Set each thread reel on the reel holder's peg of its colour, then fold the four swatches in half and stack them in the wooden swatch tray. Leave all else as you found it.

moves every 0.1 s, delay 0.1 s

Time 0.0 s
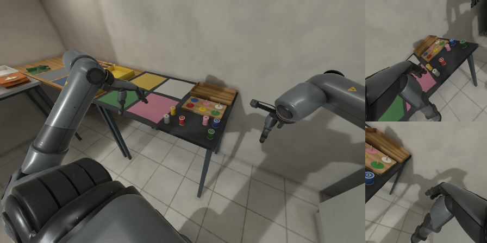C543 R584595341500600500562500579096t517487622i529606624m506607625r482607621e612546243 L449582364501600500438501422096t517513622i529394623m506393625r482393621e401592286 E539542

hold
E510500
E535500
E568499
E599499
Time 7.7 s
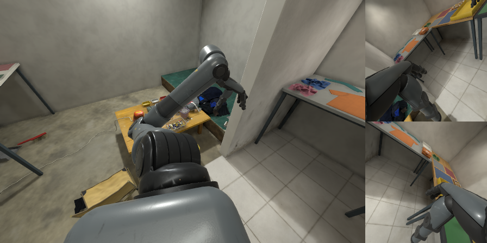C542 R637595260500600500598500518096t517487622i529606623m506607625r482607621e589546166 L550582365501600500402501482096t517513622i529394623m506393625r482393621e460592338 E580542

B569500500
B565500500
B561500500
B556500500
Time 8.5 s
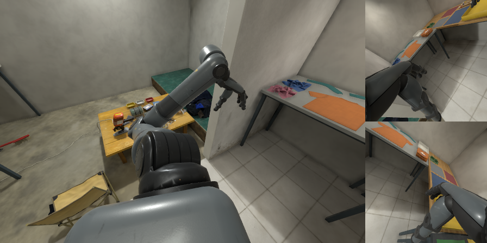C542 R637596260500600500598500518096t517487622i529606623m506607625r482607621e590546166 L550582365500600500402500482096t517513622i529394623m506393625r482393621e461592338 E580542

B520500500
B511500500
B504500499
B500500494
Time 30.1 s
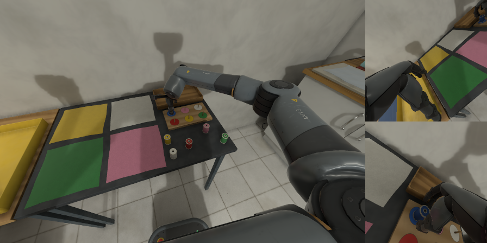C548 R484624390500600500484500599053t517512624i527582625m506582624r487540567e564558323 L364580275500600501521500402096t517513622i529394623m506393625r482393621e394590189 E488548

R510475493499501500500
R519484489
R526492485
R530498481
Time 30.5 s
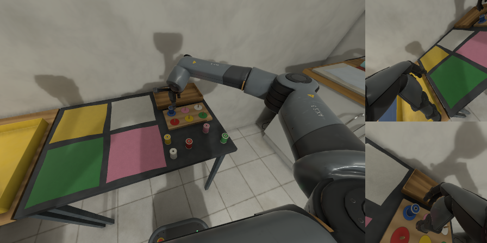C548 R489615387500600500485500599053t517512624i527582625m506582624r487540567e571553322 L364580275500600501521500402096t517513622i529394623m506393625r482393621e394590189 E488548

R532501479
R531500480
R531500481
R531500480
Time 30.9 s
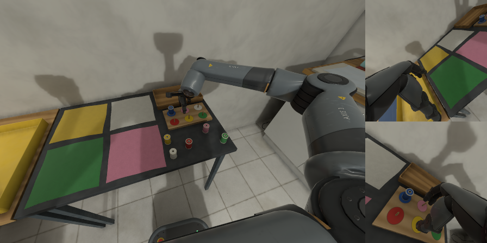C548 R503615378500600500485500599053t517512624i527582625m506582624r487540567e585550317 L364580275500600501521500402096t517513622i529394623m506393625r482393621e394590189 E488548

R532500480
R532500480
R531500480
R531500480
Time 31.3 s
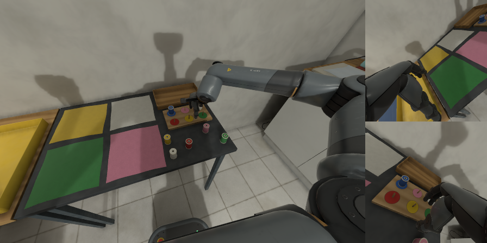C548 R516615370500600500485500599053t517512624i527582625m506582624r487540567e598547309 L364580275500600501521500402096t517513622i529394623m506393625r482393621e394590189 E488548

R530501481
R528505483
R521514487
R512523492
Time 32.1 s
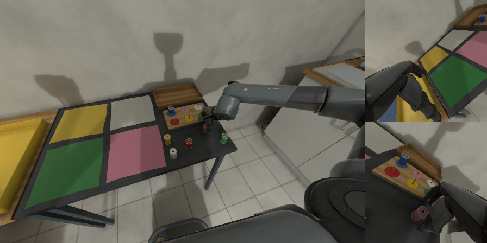C548 R531629361500600499485501599053t517512624i527582625m506582624r487540567e609547298 L364580275500600501521500402096t517513622i529394623m506393625r482393621e394590189 E488548

R500510500
R500503500
hold
hold
hold
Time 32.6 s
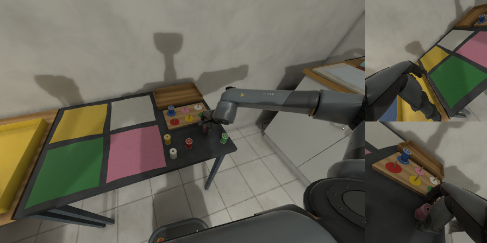C548 R531633361500600499485501599053t517512624i527582625m506582624r487540567e608550299 L364580275500600501521501402096t517513622i529394623m506393625r482393621e394590189 E488548

R500500499t500505500i500495500m500496500
R499500499
Ri500495500m500496501
Rt500504500i500495500m500496501
Rt500504500i500495500m500495500
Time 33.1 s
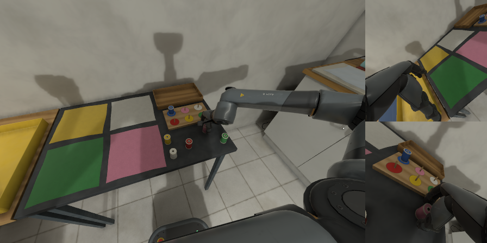C548 R531633361500600499485501599044t517516624i526577625m506578625r487540567e608550299 L364580275500600501521501402096t517513622i529394623m506393625r482393621e394590189 E488548

Rt500504500i500495500m500494500
Rt500504500i500495500m500494500
Rt500505500i500495500m500495500
Rt500505500i500495500m500494500
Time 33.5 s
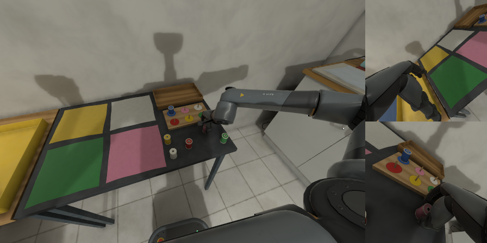C548 R531633361500600499485501599033t517521624i526570625m506570625r487540567e608550299 L364580275500600501521501402096t517513622i529394623m506393625r482393621e394590189 E488548

Rt500505500i500495500m500494500
Rt500505500i500495500m500494500
Rt500501500i500497500m500499500
Rt501507498i500498499m500497498r500500499
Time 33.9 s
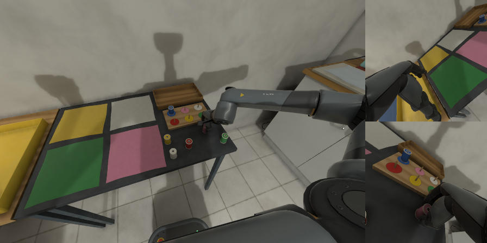C548 R531633361500600499485500599025t517524624i525565625m506565625r487540567e608550299 L364580275500600501521501402096t517513622i529394623m506393625r482393621e394590189 E488548

Rt501513496i500496498m500495497r500500497
Rt501518495i500493498m500492497
Rt501516496r500500497
Rr500500497
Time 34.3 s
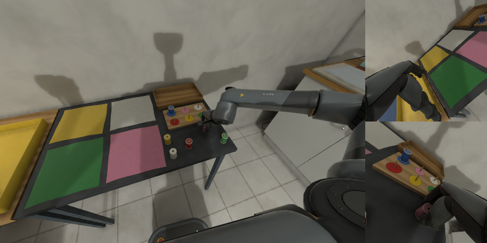C548 R531633361500600499485501599023t517526623i525566624m506565625r487540564e608550299 L364580275500600501521501402096t517513622i529394623m506393625r482393621e394590189 E488548

Rm500492497r500500497
R500498500r500500497
R500490500
R500481500r500501497
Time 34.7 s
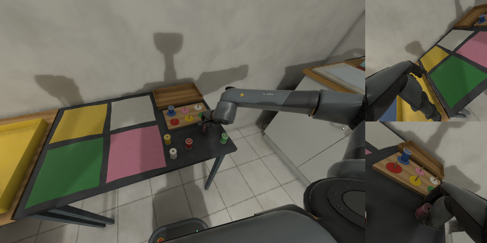C548 R531633361500600499485501599022t517526623i525566625m506565625r487540560e608550299 L364580275500600501521500402096t517513622i529394623m506393625r482393621e394590189 E488548

R500471500501499500500
R499465500
R498465502r500501498
R496468505
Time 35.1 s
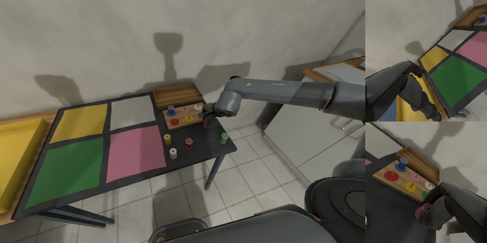C548 R531620361500600501484499599022t517526623i525565625m506565625r487541558e610545297 L364580275500600501521501402096t517513622i529394623m506393625r482393621e394590189 E488548

R490479512
R485488521
R480496527
R478499530
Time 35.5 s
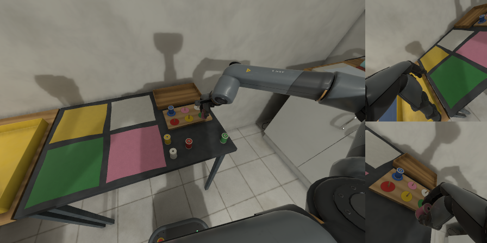C548 R526612367500600500484500599022t517526623i525565625m506565625r486542556e607543299 L364580275500600501521501402096t517513622i529394623m506393625r482393621e394590189 E488548

R478500530
R478500529
R478500529
R478500530
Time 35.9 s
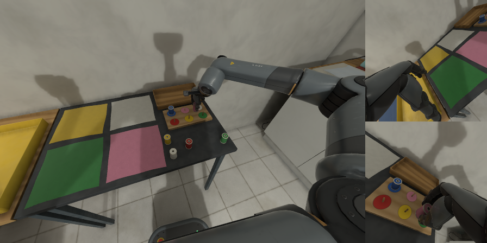C548 R516612380500600500484500599022t517526623i525565625m506565625r486542556e597548309 L364580275500600501521501402096t517513622i529394623m506393625r482393621e394590189 E488548

R478500530
R478501528
R481505525
R486512519
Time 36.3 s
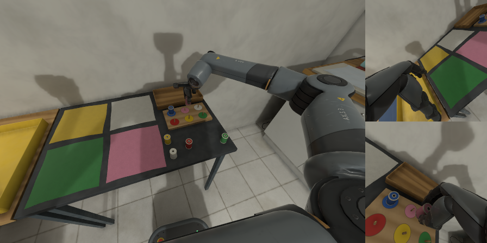C548 R506612393500600500484500599022t517526623i525565625m506565625r486542556e585551317 L364580275500600501521501402096t517513622i529394623m506393625r482393621e394590189 E488548

R493516511501500500500
R498516504
R500510500
hold
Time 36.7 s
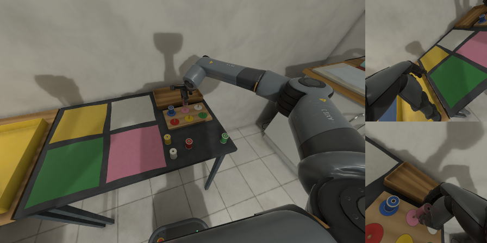C548 R503619397500600500484500599022t517526623i525565625m506565625r486542556e578555320 L364580275500600501521500402096t517513622i529394623m506393625r482393621e394590189 E488548

hold
hold
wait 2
R500502500
R499504500
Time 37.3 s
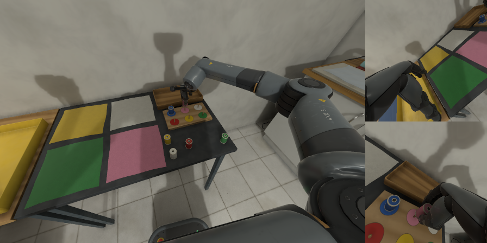C548 R503619397500600500484500599022t517526623i525565625m506565625r486542556e578555320 L364580275500600501521501402096t517513622i529394623m506393625r482393621e394590189 E488548

R499505500
R500505500
R501505500
R500504500
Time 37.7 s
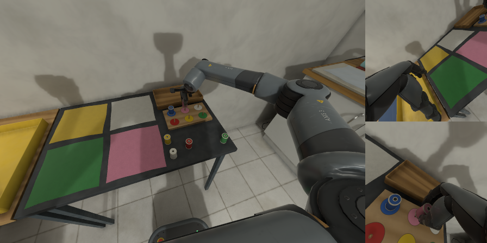C548 R503621397500600500484500599022t517526623i525565625m506565625r486542556e578556320 L364580275500600501521500402096t517513622i529394623m506393625r482393621e394590189 E488548

R500504500
R500505500
R500505500
R500505500
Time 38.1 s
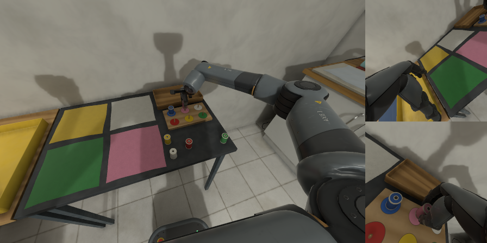C548 R503623397500600500484500599022t517526623i525566625m506565625r486542556e578557320 L364580275500600501521501402096t517513622i529394623m506393625r482393621e394590189 E488548

R500505500
R500505499
R500505499
R500505500
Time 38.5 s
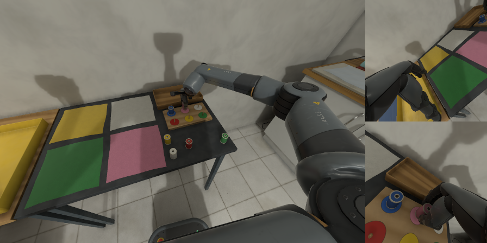C548 R503626397500600500484500599022t517526623i525566625m506565625r486542556e577558320 L364580275500600501521501402096t517513622i529394623m506393625r482393621e394590189 E488548

R500505500
R500505500
R500505500
R500505500
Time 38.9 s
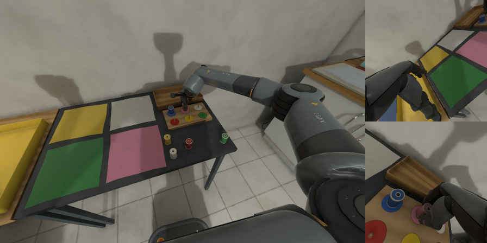C548 R503628397500600500484500599022t517526623i525566625m506565625r486542556e577559320 L364580275500600501521501402096t517513622i529394623m506393625r482393621e394590189 E488548

R500505500
R500504500t501514497i499492498r500501500
hold
hold
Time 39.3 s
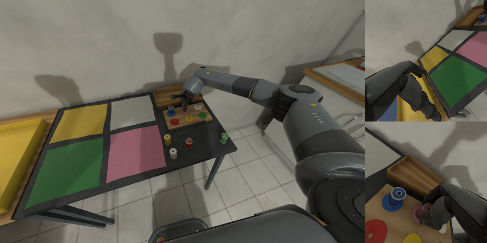C548 R503630397500600501484499599022t517526623i525565625m506565625r486543556e576560320 L364580275500600501521501402096t517513622i529394623m506393625r482393621e394590189 E488548

Rt500507499i500496499m500496499
Rt500500499i500501500m500500501r500499500
Rt500499500m500501500
Rt500499500i500502500m500502500
Rt500498500i500502500m500502499
Rt500498500i500503500m500503500
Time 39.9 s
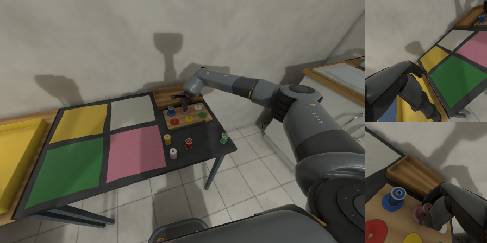C548 R503630397500600500484500599027t516524624i525567625m506567625r486542556e576560320 L364580275500600501521501402096t517513622i529394623m506393625r482393621e394590189 E488548

Rt500492500i501509500m500509500r500499504
Rt500488500i501513500m500514500r500499505
Rt500490500i501511500r500499505
Rr500499506
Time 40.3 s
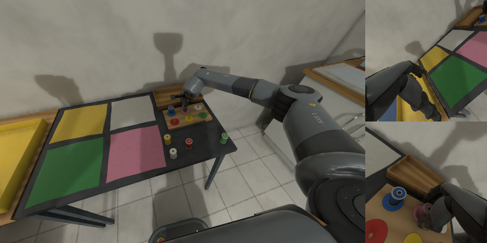C548 R503630397500600500484500599047t516515624i526578625m506578625r487541560e576560320 L364580275500600501521501402096t517513622i529394623m506393625r482393621e394590189 E488548

Rr500499505
Rr500500504
Rr500500502
hold
hold
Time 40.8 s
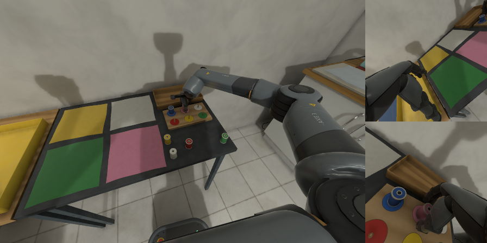C548 R503630397500600500484500599054t516511623i527582625m506582625r487540566e576560320 L364580275500600501521501402096t517513622i529394623m506393625r482393621e394590189 E488548

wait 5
R501490499
R501480499
R500471499
R498469496
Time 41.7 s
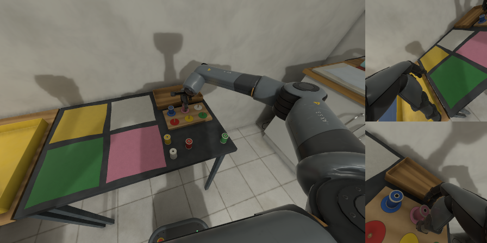C548 R503624396500600500484500599054t516511623i527582625m506582625r487540566e577558320 L364580275500600501521500402096t517513622i529394623m506393625r482393621e394590189 E488548

R498474488
R496484478
R495492470
R493497465
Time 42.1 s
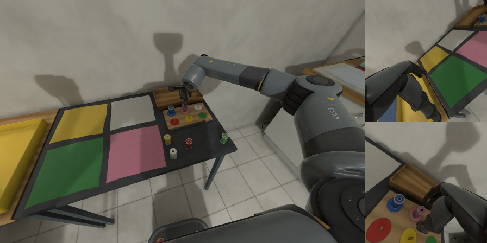C548 R502615390500600501484499599054t516511623i527582625m506582625r487540566e581553319 L364580275500600501521500402096t517513622i529394623m506393625r482393621e394590189 E488548

R493500462
R493500463
R493500463
R493500462
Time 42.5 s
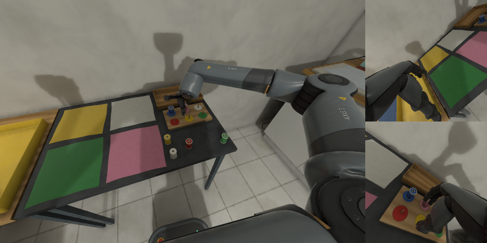C548 R499614374500600501484499599054t516511623i527582625m506582625r487540566e585551317 L364580275500600501521500402096t517513622i529394623m506393625r482393621e394590189 E488548

R493500462
R493500463
R492500463
R492500463
